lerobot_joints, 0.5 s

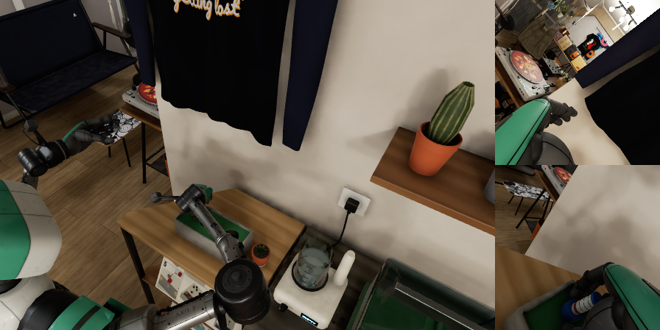R joints 126 49 -118 112 72 -45 48, 557 -113 92, 5 1 -100, 90 42 5, 35, tips 15 22 124, 23 72 126, 6 72 125, -10 39 65, -21 39 59. L joints 36 20 -2 140 24 -71 106, 533 142 341, 60 -80 1, -80 -60 9, 96, tips 15 12 123, 21 -106 124, 4 -106 125, -13 -107 122, -28 -104 102. Torso joints 187. Base. Camera -16 -542 989, 65 29 -70, 44 -90 4
{"right_j1.pos": 126.0, "right_j2.pos": 49.4, "right_j3.pos": -118.3, "right_j4.pos": 112.2, "right_j5.pos": 71.7, "right_j6.pos": -45.1, "right_j7.pos": 47.6, "right_grip.pos": 37, "right_thumb_x.pos": 14.9, "right_thumb_y.pos": 21.8, "right_thumb_z.pos": 124.2, "right_index_x.pos": 23.2, "right_index_y.pos": 72.0, "right_index_z.pos": 125.7, "right_middle_x.pos": 6.1, "right_middle_y.pos": 72.4, "right_middle_z.pos": 125.1, "right_ring_x.pos": -10.1, "right_ring_y.pos": 39.4, "right_ring_z.pos": 65.1, "right_little_x.pos": -21.3, "right_little_y.pos": 39.2, "right_little_z.pos": 59.1, "left_j1.pos": 35.7, "left_j2.pos": 20.1, "left_j3.pos": -1.8, "left_j4.pos": 139.7, "left_j5.pos": 23.8, "left_j6.pos": -71.4, "left_j7.pos": 105.6, "left_grip.pos": 100, "left_thumb_x.pos": 15.1, "left_thumb_y.pos": 12.0, "left_thumb_z.pos": 123.1, "left_index_x.pos": 21.1, "left_index_y.pos": -105.6, "left_index_z.pos": 124.2, "left_middle_x.pos": 4.0, "left_middle_y.pos": -106.2, "left_middle_z.pos": 125.3, "left_ring_x.pos": -12.6, "left_ring_y.pos": -106.9, "left_ring_z.pos": 121.5, "left_little_x.pos": -28.1, "left_little_y.pos": -104.4, "left_little_z.pos": 102.2, "t1.pos": 187.3, "forward.pos": 0.0, "left.pos": 0.0, "turn_left.pos": 0.0}

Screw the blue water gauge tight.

{"right_j1.pos": 107.8, "right_j2.pos": 51.2, "right_j3.pos": -98.4, "right_j4.pos": 94.5, "right_j5.pos": 115.4, "right_j6.pos": -50.5, "right_j7.pos": -34.3, "right_grip.pos": 37, "right_thumb_x.pos": 15.0, "right_thumb_y.pos": 22.0, "right_thumb_z.pos": 124.2, "right_index_x.pos": 23.2, "right_index_y.pos": 71.6, "right_index_z.pos": 125.7, "right_middle_x.pos": 6.1, "right_middle_y.pos": 72.8, "right_middle_z.pos": 124.9, "right_ring_x.pos": -10.1, "right_ring_y.pos": 40.4, "right_ring_z.pos": 66.1, "right_little_x.pos": -21.2, "right_little_y.pos": 39.2, "right_little_z.pos": 59.6, "left_j1.pos": 35.5, "left_j2.pos": 20.1, "left_j3.pos": -1.8, "left_j4.pos": 139.7, "left_j5.pos": 23.7, "left_j6.pos": -71.3, "left_j7.pos": 105.6, "left_grip.pos": 100, "left_thumb_x.pos": 15.0, "left_thumb_y.pos": 12.0, "left_thumb_z.pos": 123.1, "left_index_x.pos": 21.1, "left_index_y.pos": -105.6, "left_index_z.pos": 124.2, "left_middle_x.pos": 4.0, "left_middle_y.pos": -106.2, "left_middle_z.pos": 125.3, "left_ring_x.pos": -12.6, "left_ring_y.pos": -106.9, "left_ring_z.pos": 121.5, "left_little_x.pos": -28.1, "left_little_y.pos": -104.4, "left_little_z.pos": 102.2, "t1.pos": 188.1, "forward.pos": 0.1, "left.pos": -0.1, "turn_left.pos": 0.0}
